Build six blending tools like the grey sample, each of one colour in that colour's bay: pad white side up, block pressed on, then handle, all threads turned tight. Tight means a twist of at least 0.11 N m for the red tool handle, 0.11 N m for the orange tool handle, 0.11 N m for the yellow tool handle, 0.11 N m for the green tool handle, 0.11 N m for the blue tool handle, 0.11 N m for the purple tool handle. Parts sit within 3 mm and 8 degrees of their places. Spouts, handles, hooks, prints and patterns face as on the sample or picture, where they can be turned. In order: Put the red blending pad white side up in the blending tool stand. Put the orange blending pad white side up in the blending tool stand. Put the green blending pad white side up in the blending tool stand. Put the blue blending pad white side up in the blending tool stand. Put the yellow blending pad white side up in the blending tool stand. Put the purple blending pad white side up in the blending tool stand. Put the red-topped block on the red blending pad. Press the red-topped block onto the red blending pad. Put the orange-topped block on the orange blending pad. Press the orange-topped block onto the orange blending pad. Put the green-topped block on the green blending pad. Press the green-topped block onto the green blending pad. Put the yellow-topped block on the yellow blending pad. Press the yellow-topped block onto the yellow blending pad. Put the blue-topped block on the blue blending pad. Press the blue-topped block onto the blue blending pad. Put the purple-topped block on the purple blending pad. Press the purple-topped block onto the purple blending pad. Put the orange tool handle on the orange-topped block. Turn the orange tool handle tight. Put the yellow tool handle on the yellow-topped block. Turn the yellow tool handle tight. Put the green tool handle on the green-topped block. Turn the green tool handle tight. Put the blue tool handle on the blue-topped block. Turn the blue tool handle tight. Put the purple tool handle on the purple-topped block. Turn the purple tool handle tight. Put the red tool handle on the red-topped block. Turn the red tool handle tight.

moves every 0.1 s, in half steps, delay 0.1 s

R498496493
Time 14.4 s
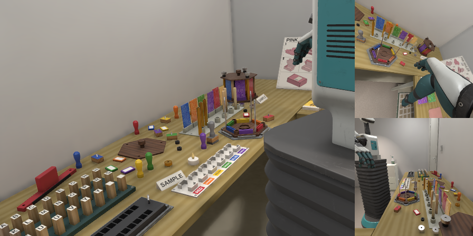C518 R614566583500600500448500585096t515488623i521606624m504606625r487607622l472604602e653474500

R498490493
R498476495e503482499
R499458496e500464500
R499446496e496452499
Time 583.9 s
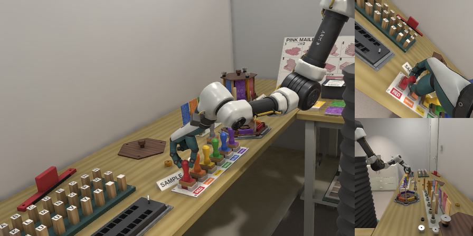C518 R493612493500600499415501552014t514532624i524561625m506561625r490542556l478541551e585574519

R503506499503582499500
R502506501501582498500
R503506499501580496500
R503504499501582496500
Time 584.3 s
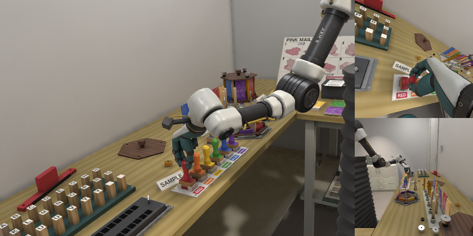C518 R493612493499600499464501593014t514531624i524561625m506561625r490543556l478541551e575567501

R503504499501580498500
R503504499501582498500
R503504499501582498500
R502502501501582498500
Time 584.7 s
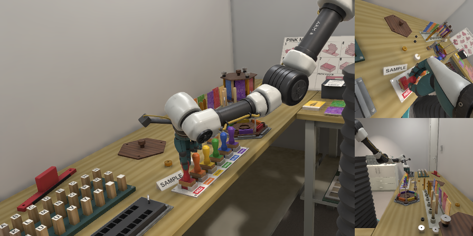C518 R493612492499600499521501598014t514531623i524561625m506561625r490543556l478541551e562555492

R504502501501576498500
R504502499501548498500
hold
R506502500498504499500
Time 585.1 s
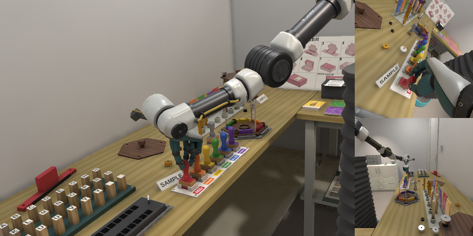C518 R493612492500600500560500580014t514532623i524561625m506561625r490543556l478541551e554543487

hold
hold
R504498499501502498500t504518494i498491497m500491496
R504496499501498498500t501506499i499497499m500497499
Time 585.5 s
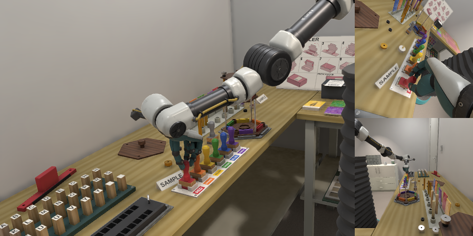C518 R493612493500600499561501579014t514531623i524561625m506561625r490543556l478541551e553543488

R504496499500474500500t500499500i500501500m500501500
R504496499500446500500t500497500i500503500m500503500
R506496500500430500500t500496500i500505500m500505500
R506496500500412500500t500493500i500508500m500509500r500498504l500499502
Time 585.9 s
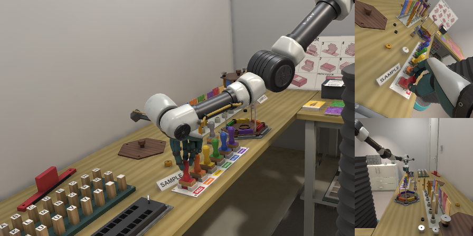C518 R493612493500600500541500591020t514529624i524564625m506563625r490543556l478541551e561554492

R505498498500396500500t500495500i500506500m500507500r500499503l501498505
R504498499500388500500t501497500m500504500r500498507l500499504
R504496499500386500500r500499504
R504496501502386501500r500500504l500500502
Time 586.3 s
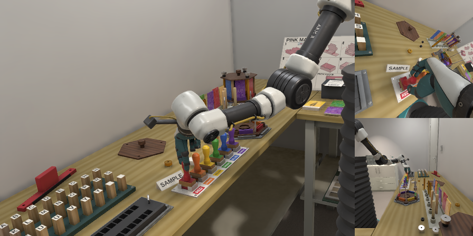C518 R493612493501600499468501595032t515523624i524570625m506571625r490541561l478540555e577569504

R502496501502386501500r500500502
R503496499500386500500r500500502
R503496499498388499500r500500502l500500502
R503496499498386499500r500500502
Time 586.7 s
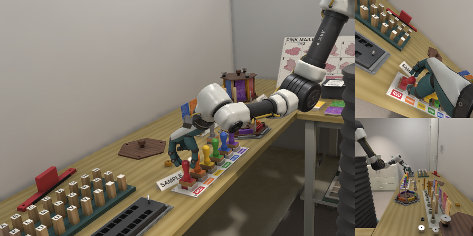C518 R493612493501600501409500541032t515523624i524570625m506571625r490541564l478540557e586573524

R503496499497384501500r500499501
R501496498497390501500r500499501l501500501
R501498498498398499500
R501496498498404499500
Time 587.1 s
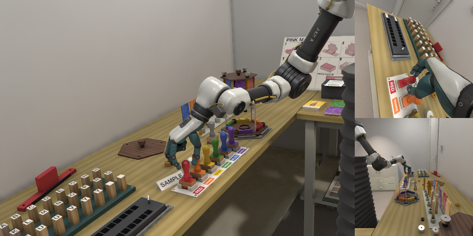C518 R494611493500600501407500462032t515523624i524570625m506571625r490540566l478540559e583565547

R500496500498412499500
R500496500499418497500
R498496499499418497500
R498496499499416497500
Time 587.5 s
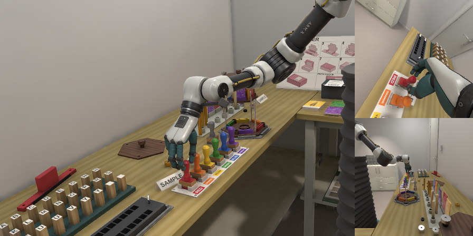C518 R494612493499600501448501414032t515523624i524570625m506571625r490540566l479540559e573556552

R500496500499416497500
R501496498500410500500
R501496498500406500500
R501494496498430499500
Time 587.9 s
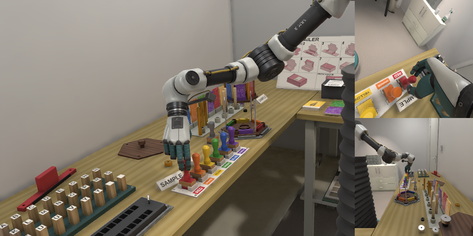C518 R493612493499600501500501400032t515523624i524570625m506571625r490540566l479540559e565554544

R504494495499468497500
hold
hold
hold
